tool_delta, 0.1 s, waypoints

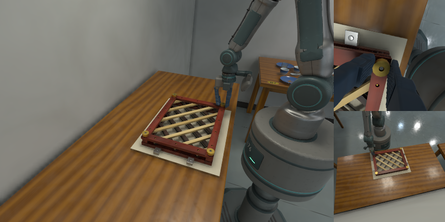R 314 501 814, 9 100 -5, 90 -10 -43, 26. Base. Camera 576, 1 56 83, 100 -2 0

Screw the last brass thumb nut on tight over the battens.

R490495500500490601491 B500501500
